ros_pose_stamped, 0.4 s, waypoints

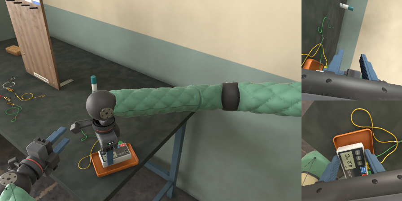R 855 -46 60, 0 -1 -100, 78 -62 1, 60. L 984 4 124, 10 -99 0, 3 0 100, 40. Camera 504 392 679, 34 -74 -58, -90 -44 4
right_pose: {position: {x: 0.8546, y: -0.0464, z: 0.0598}, orientation: {x: 0.900, y: 0.436, z: -0.001, w: 0.006}}
right_gripper: {position: 0.0595}
left_pose: {position: {x: 0.9845, y: 0.0037, z: 0.1244}, orientation: {x: 0.707, y: 0.046, z: 0.027, w: 0.705}}
left_gripper: {position: 0.0397}

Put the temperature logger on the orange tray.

right_pose: {position: {x: 0.8530, y: -0.0444, z: 0.0364}, orientation: {x: 0.900, y: 0.437, z: -0.001, w: 0.006}}
right_gripper: {position: 0.0495}
left_pose: {position: {x: 0.9845, y: 0.0037, z: 0.1244}, orientation: {x: 0.705, y: 0.045, z: 0.029, w: 0.707}}
